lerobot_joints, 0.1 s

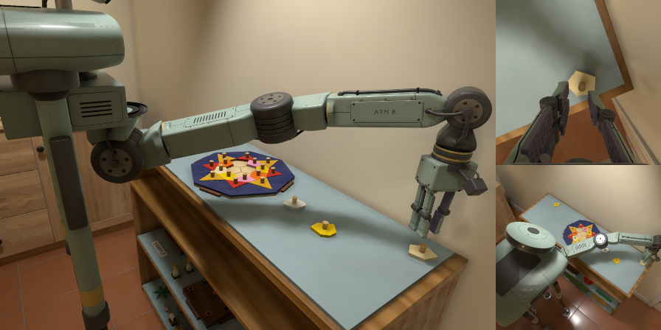R joints 26 107 95 36 -104 -101 -129, 708 -483 86, -1 0 -100, 91 -41 -1, 26. Torso joints 599. Base. Camera 71 -745 457, 52 75 -41, 84 -55 5
{"j1.pos": 26.5, "j2.pos": 106.5, "j3.pos": 94.8, "j4.pos": 35.9, "j5.pos": -104.2, "j6.pos": -101.1, "j7.pos": -128.9, "grip.pos": 21, "t1.pos": 599.1, "forward.pos": 0.0, "left.pos": 0.0, "turn_left.pos": 0.0}

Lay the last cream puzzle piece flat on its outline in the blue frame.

{"j1.pos": 27.5, "j2.pos": 106.2, "j3.pos": 95.0, "j4.pos": 34.1, "j5.pos": -103.6, "j6.pos": -100.7, "j7.pos": -128.2, "grip.pos": 21, "t1.pos": 599.1, "forward.pos": 0.0, "left.pos": 0.0, "turn_left.pos": 0.0}
